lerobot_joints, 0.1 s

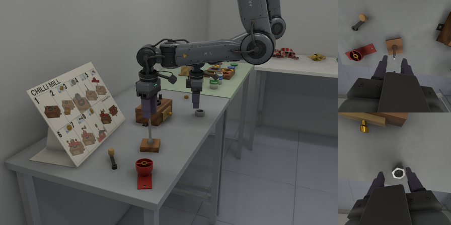R joints -15 9 -36 92 8 -74 5, 250 -81 67, 0 0 -100, 40 -92 0, 62. L joints -21 -2 3 108 15 -87 -19, 298 278 147, 0 0 -100, 0 -100 0, 40. Torso joints 743. Base. Camera -202 1199 581, 38 -84 -38, -91 -42 0
{"right_j1.pos": -15.4, "right_j2.pos": 8.6, "right_j3.pos": -35.9, "right_j4.pos": 91.9, "right_j5.pos": 8.0, "right_j6.pos": -74.2, "right_j7.pos": 5.5, "right_grip.pos": 66, "left_j1.pos": -21.3, "left_j2.pos": -2.2, "left_j3.pos": 3.3, "left_j4.pos": 108.1, "left_j5.pos": 15.4, "left_j6.pos": -86.7, "left_j7.pos": -19.2, "left_grip.pos": 42, "t1.pos": 742.8, "forward.pos": 0.0, "left.pos": 0.0, "turn_left.pos": 0.0}

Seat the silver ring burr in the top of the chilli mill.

{"right_j1.pos": -18.1, "right_j2.pos": 10.8, "right_j3.pos": -34.4, "right_j4.pos": 93.4, "right_j5.pos": 5.3, "right_j6.pos": -72.4, "right_j7.pos": 3.1, "right_grip.pos": 66, "left_j1.pos": -21.3, "left_j2.pos": -2.1, "left_j3.pos": 3.2, "left_j4.pos": 108.1, "left_j5.pos": 15.4, "left_j6.pos": -86.7, "left_j7.pos": -19.1, "left_grip.pos": 42, "t1.pos": 742.8, "forward.pos": 0.0, "left.pos": 0.0, "turn_left.pos": 0.0}
